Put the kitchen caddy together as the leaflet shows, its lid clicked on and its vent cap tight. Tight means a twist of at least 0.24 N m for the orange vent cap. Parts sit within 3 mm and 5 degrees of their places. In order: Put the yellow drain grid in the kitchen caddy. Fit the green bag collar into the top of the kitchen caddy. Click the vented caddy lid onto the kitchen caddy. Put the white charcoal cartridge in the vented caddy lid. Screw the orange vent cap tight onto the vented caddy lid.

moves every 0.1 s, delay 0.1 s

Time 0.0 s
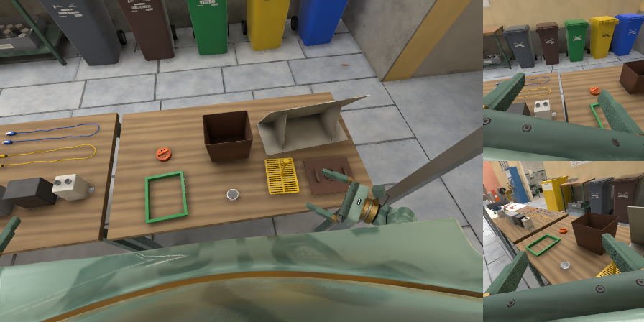C561 R558657314415516551551498586110e582609229 L363624282496526597596529496110e427602192 E494561

hold
E509498
E533491
E566482
E598474
E622468
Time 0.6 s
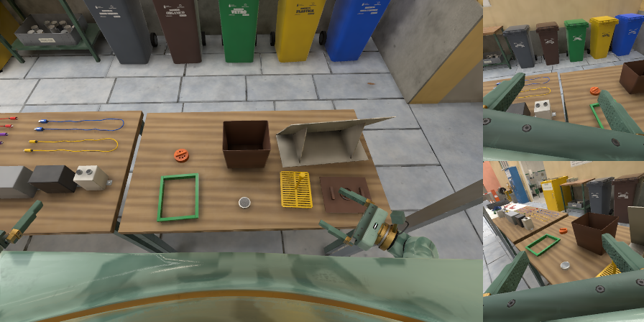C558 R576658298430516569570498572110e579610210 L379625313519526595592529474110e420603210 E508557

E633465
E629466
E610471
E579479
hold
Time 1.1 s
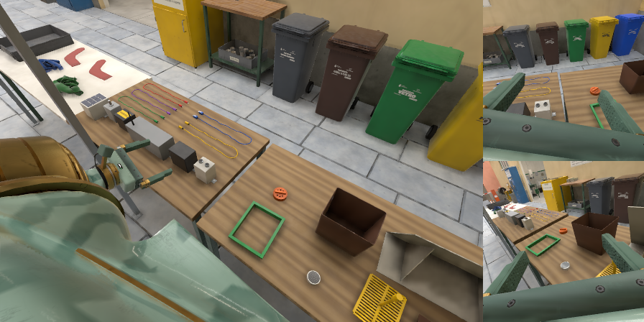C548 R602662239485516598599498515110e552614167 L453628369572526564558529424110e425606262 E545548

hold
hold
hold
hold
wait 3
L503500500501501501500
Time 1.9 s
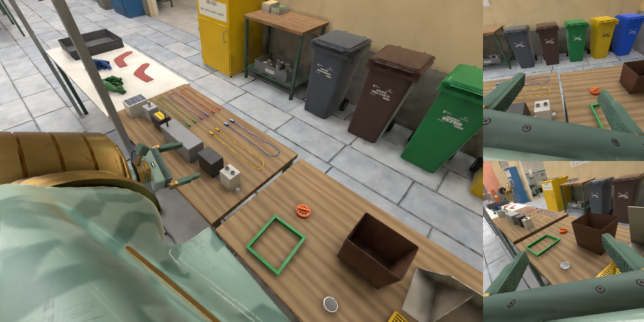C547 R602662232492516598600498509110e547614163 L463629372576526559553529420110e427607267 E548547

L508500501504503503500
L515500502507506504500
L522501502510508506500
L528501503513511508500
L534500503517514510500e508504516
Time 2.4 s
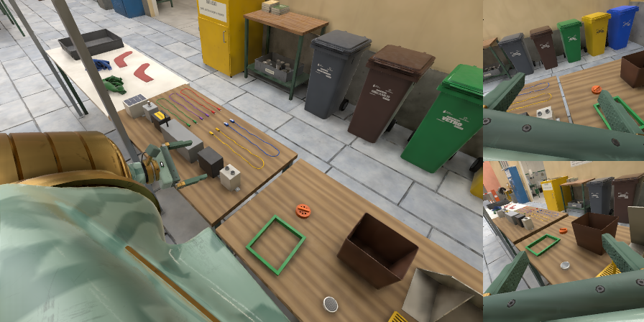C547 R602662232492516598600498509110e548614163 L473629373581525553538546420110e431609272 E548547

L539499503521515512500e509504518
L543498502524517512500e512505520
L548496501527520513500e515506523
L551494500531521514500e517505525
L553492500536523514500e518503527
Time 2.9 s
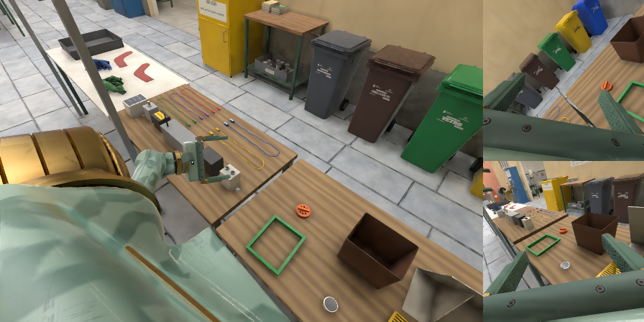C547 R602662232492516598600498509110e548614163 L498628374591525534497585447110e438612284 E548547

L553491498539525513500e519501529
L553489497542526513500e520499530
L552487497546527513500e521497531
L549486496548528512500e521495532
L546485496550529511500e521493532
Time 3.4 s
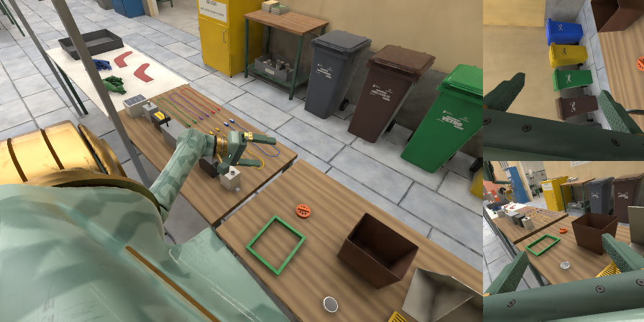C547 R602662232492516598600498509110e548614163 L527622373595531509468587536110e450611301 E548547

L543485497551530509500e521491532
L539485498552531509500e521488532
L533485499552531509500e520486530
L528485501551531508500e519484528
L525485504551532507500e518482528
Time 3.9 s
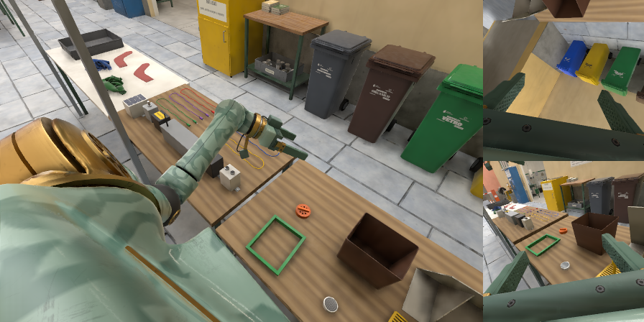C547 R602662232492516598600498509110e547614163 L548614372587549493504508600110e461604318 E548547

L521485506550533508500e517480527
L515485508547532508500e515479525
L511485510544531508500e513479522
L508485512542530509500e512479520
L505485514538528509500e510480519
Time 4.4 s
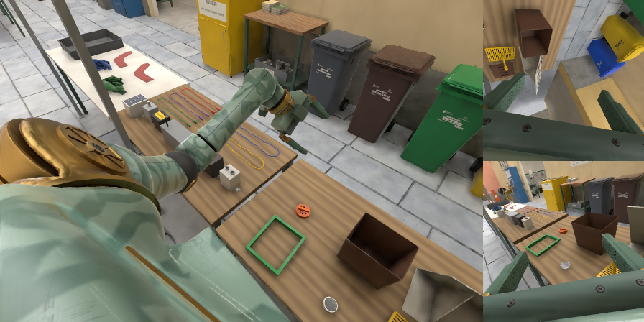C547 R602662232492516598600498509110e548614163 L557606378572569496561439550110e469593331 E548547

L503485514534526510500e509481517
L501486515531525510500e508482514
L499486515528523509500e506483512
L498487514524520509500e504484510
L497489512520516508500
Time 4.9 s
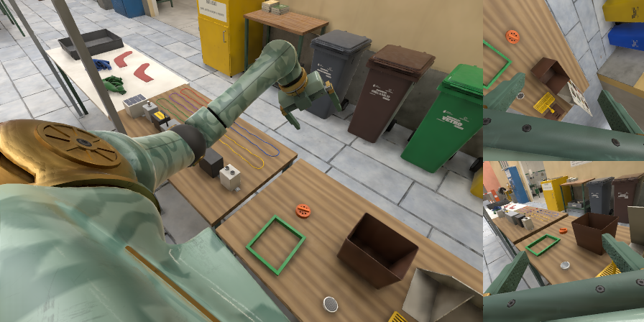C547 R602662232492516598600498509110e547614163 L557599386558581509580444480110e473582339 E548547

L497490510516514507500
L497491508512511506500
L498493506509508505500
L499496504506504503500
hold
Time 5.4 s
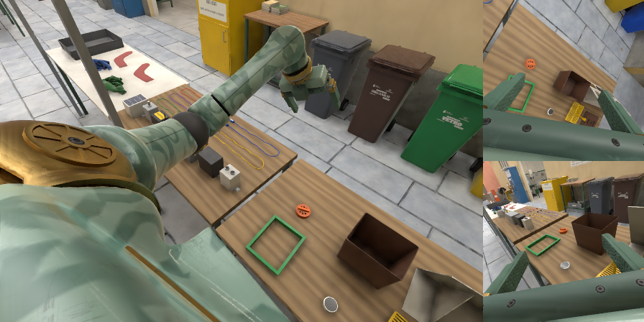C547 R602662232492516598600498509110e547614163 L556595390552584516579460454110e475578342 E548547

L499499500501501500500
hold
hold
hold
B501499497
B504498488
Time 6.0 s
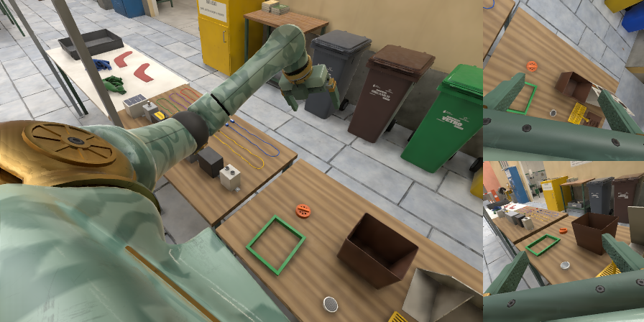C547 R602662232492516598600498509110e548614163 L556595390552584517579461453110e475578342 E548547

B509497476
B513495465
B516492455
B519490446
B522489439
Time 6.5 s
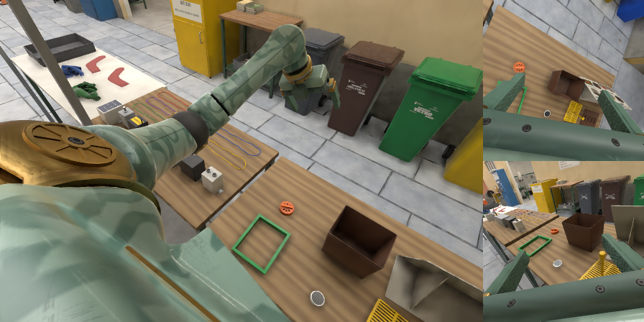C547 R602662232492516598600498509110e548614162 L556595390552584516579460453110e479578342 E548547

B525488432
B526487428
B527487425
B527487424
B527486425
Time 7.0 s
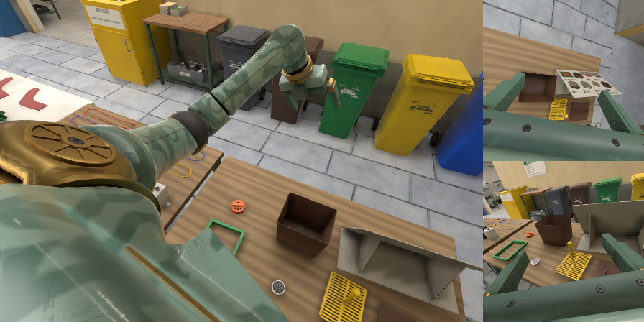C547 R602662232492516598600498509110e547614162 L556595390552584516579460453110e480578343 E548547

B525487429
L500499498 B523488434
B521489440
B519491449
B515494459
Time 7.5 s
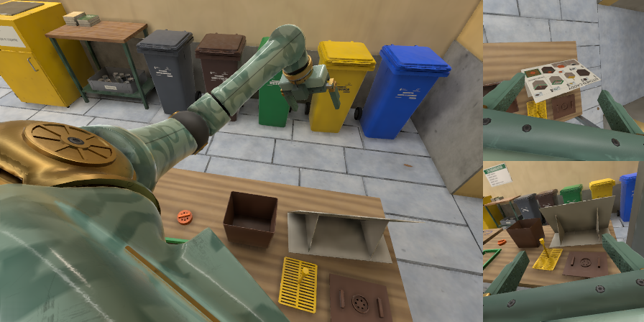C547 R602662232492516598600498509110e547614163 L556595390552584517579461453110e477578342 E548547

B511495469
B507497480
hold
hold
hold
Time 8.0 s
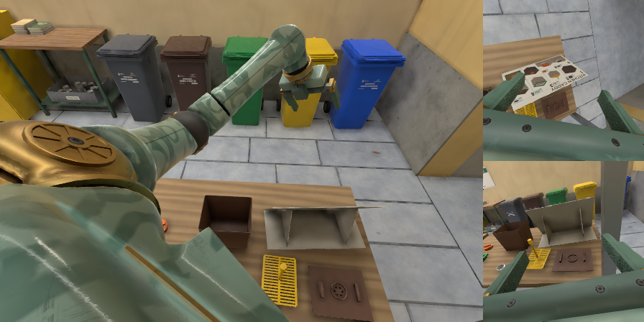C547 R602662232492516598600498509110e547614163 L556595390552584517579461453110e474578342 E548547

hold
hold
hold
hold
hold
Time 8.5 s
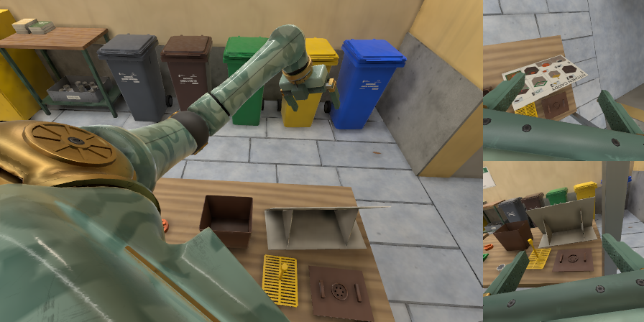C547 R602662232492516598600498509110e547614163 L556595390552584517579461453110e474578342 E548547

hold
R500501500 L500501500
R500504500e502503495 L500504500e497501502
R500508500e503507491 L500508500e494504504
R499513499e504511491 L500513499e495509504
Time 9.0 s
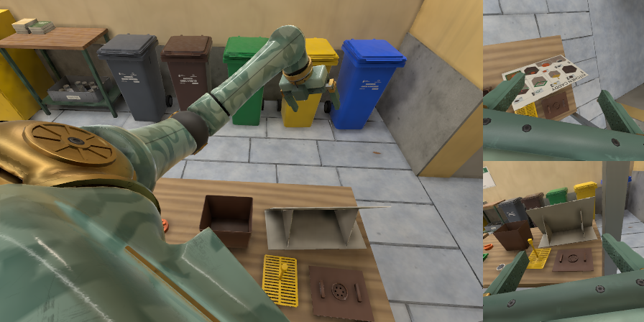C547 R602663232492516598600498509110e548614162 L556595390552584517579461453110e473578342 E548547

R500517499e504515492 L499517499e495513503
R500521500e504518494 L499521500e495516503
R500525500e505519496 L500525500e495518502
R500524499e504519497 L500524500e496518502
R499523499e503519497 L500522500e497518501
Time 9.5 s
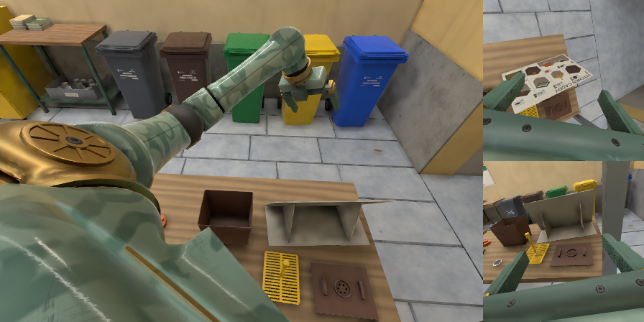C547 R602664232492516598600498509110e551614159 L556596390552584517579461453110e471576344 E548547

R499521500e503518497 L500520500e498518501
R500518500e502518497 L500518499e498517502
R500519500e501519497 L499518500e498517502
R500521499e501519498 L499520500e498518501
R500519499e501519498 L500520500e499518501
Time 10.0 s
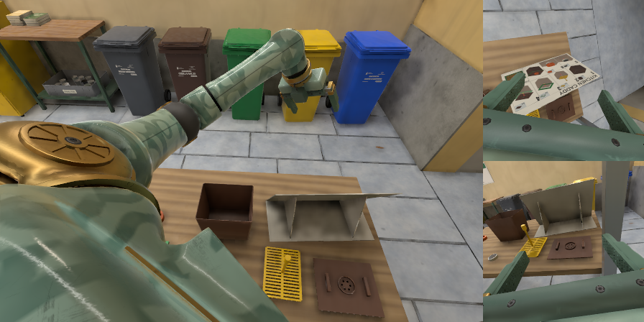C547 R602664232492516598600498509110e552613157 L555597390552584517579461453110e469575344 E548547

R500518500e501519497 L500519499e499518502
R499519500e501519497 L500519499e499518502
R500520500e502519498 L500520500e499518501
R500519500e502519498 L500519500e499518502
R500520500e501519498 L499520500e498518502
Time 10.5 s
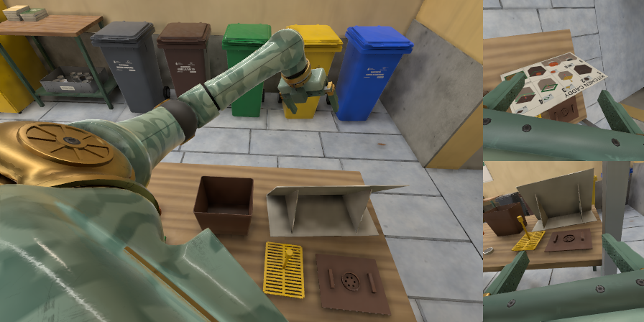C547 R602664231492516598600498509110e553613156 L555597390552584517579460453110e468574345 E548547

R500520500e501519498 L499520500e498518502
R500519500e502519497 L500519500e499518502
R500520499e502519497 L500520500e499519502
R500520499e501519498 L500520500e499519502
R499520500e501519499 L500520500e499518502
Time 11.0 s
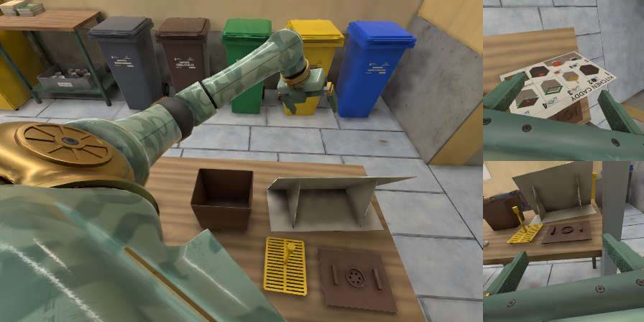C547 R601664231492516598600498509110e553612154 L555597389552584517579461453110e467573345 E548547

R499519500e502518498 L500519500e498517502
R500519500e502518498 L499518499e498517502
R501517500e501518497 L499516499e498516503
R500513500e500517494 L500514500e499515504
R500509500e500511494 L500509500e499510503
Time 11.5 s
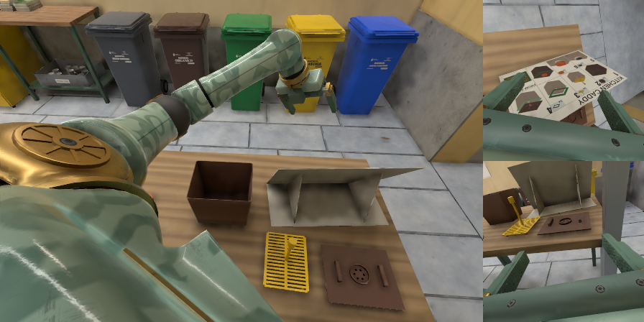C547 R600663230492516598600498509110e553611151 L554596388552584517579461453110e465571346 E548547

Re501504496 Le499503502
hold
hold
hold
L495506487501504501460
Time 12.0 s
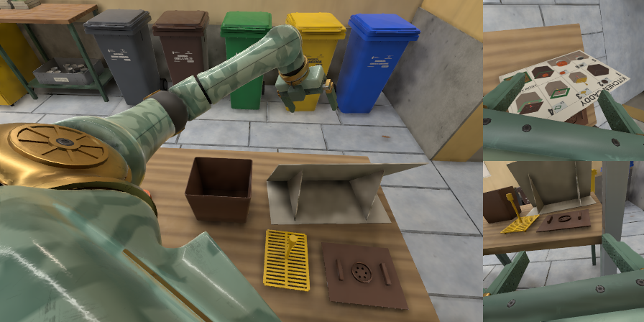C547 R600662230492516598600498509110e553609150 L553594388552584517579460453110e464569346 E548547

L487510474502508503460
R499500499 L477507464504511504460
L470503458505513504469
L467502454504514505500
L467503453504515506500
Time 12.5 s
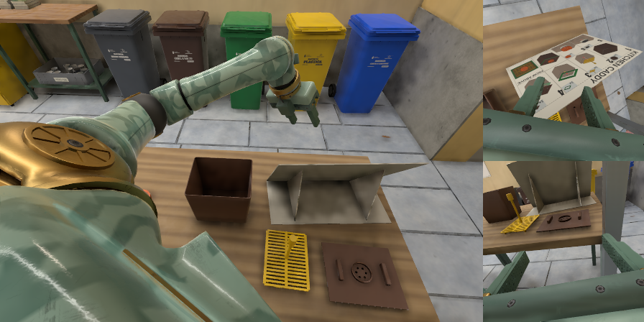C547 R600662230492516598600497509110e553609150 L543597371549586514571469437050e447568344 E548547

L471506452504515506500
L476510451504515505500
L483517451504515505500
L490524451504515506500
L498530454504515506500
